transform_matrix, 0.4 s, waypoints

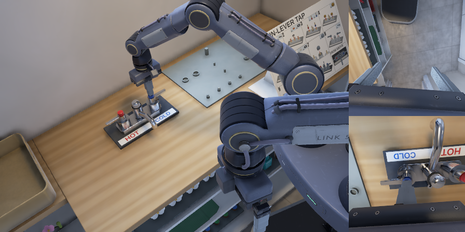R 446 -573 117, 1 0 -100, 96 28 0, 0. L 426 129 382, 0 0 -100, 0 100 0, 110. Base. Camera 591 428 974, -15 -69 -71, -93 35 -14
right matrix: -0.275 0.961 0.005 0.446 0.961 0.275 -0.004 -0.573 -0.006 0.004 -1.000 0.117; gripper: 0.000
left matrix: -1.000 0.000 -0.001 0.426 0.000 1.000 -0.001 0.129 0.001 -0.001 -1.000 0.382; gripper: 0.110
base: 0.000 0.000 0.000

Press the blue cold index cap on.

right matrix: -0.271 0.962 -0.001 0.428 0.962 0.271 0.005 -0.581 0.005 0.000 -1.000 0.135; gripper: 0.032
left matrix: -1.000 0.000 -0.001 0.428 0.000 1.000 0.001 0.127 0.001 0.001 -1.000 0.382
